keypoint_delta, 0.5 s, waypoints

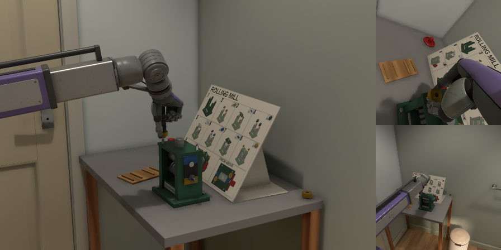R -72 372 1397, 0 100 0, 27 0 96, 7, tips 16 26 122, 16 63 122, 7 33 70, -8 28 65, -17 31 57. Base. Camera 555, 0 25 97, 100 1 0

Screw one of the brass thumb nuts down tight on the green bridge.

R500512501502500507498500494t501519495i503484496m500500501r500500498l501500501
